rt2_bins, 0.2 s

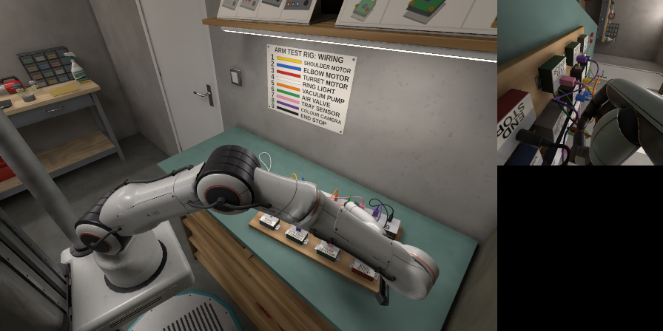R 691 -240 91, 78 36 -50, -40 91 3, 0, tips 24 53 155, 26 77 157, 9 64 89, -14 62 79, -32 60 72. Base. Camera 162 -526 731, 39 70 -60, 85 -53 -7

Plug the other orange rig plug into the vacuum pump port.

0 129 130 125 128 128 128 255 128 128 128 128 128 129 128 128 128 128 128 128 128 128 128 128 128 128
